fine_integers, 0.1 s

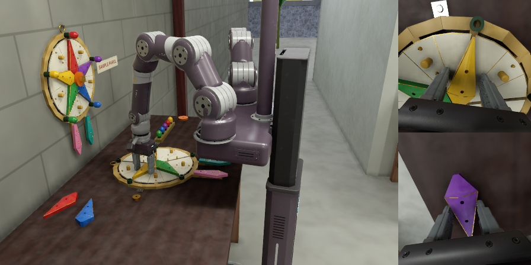R 178 -578 15, 0 0 -100, 100 8 0, 47. L 386 74 30, 0 0 -100, 99 -16 1, 58. Base. Camera -211 1077 642, 32 -87 -37, -94 -33 -2
17811,-57792,1528,-21320,-23044,29,4679,38627,7372,2957,23860,20350,20,5815,0,0,0

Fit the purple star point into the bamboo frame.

17844,-57790,1760,-21324,-23043,9,4189,38625,7355,3219,23845,20326,57,5815,2,7,-1
